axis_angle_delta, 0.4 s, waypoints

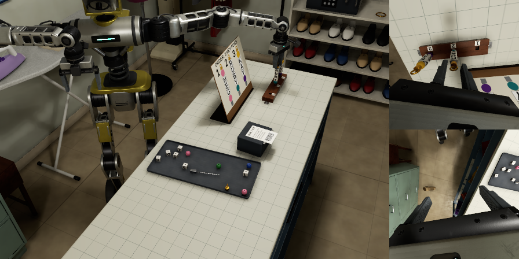R 357 -69 332, 0 0 -100, 0 100 0, 110. L -33 781 146, 0 0 -100, 65 -76 0, 30. Base. Camera 1580 311 1113, -77 2 -64, 6 100 -4

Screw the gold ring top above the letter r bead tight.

right position: 0.0 0.0 0.0
left position: 0.0 0.0 0.2; rotation: 0.00 0.00 1.00 52.0
base: 0.0 0.0 0.0
